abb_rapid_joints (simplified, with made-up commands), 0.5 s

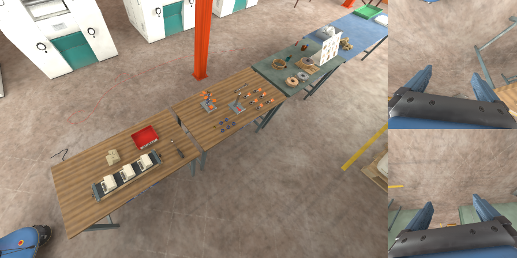R joints 46 36 95 0 -105 0, 503 -654 345, 31 -32 -89, 72 69 1, 94. L joints -25 -8 120 0 -91 0, 423 56 147, 33 -15 -93, 42 91 0, 94. Torso joints 829. Base. Camera 1833 311 1446, 2 50 -87, 100 -1 1
T_ROB_R: MoveAbsJ [46.1,36.4,95.1,0.3,-104.8,0.2], v10, fine, tool0;
T_ROB_R: g_MoveTo 94.0;
T_ROB_L: MoveAbsJ [-25.0,-7.9,120.2,-0.2,-90.8,-0.2], v10, fine, tool0;
T_ROB_L: g_MoveTo 94.0;
Set_torso [829.1];
Set_base [0.0,0.0,0.0];

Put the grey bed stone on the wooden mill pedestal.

T_ROB_R: MoveAbsJ [46.0,36.3,95.6,0.3,-105.0,0.2], v150, fine, tool0;
T_ROB_L: MoveAbsJ [-24.8,-8.1,120.4,-0.1,-90.7,-0.3], v50, fine, tool0;
Set_base [21.6,-35.0,2.9];
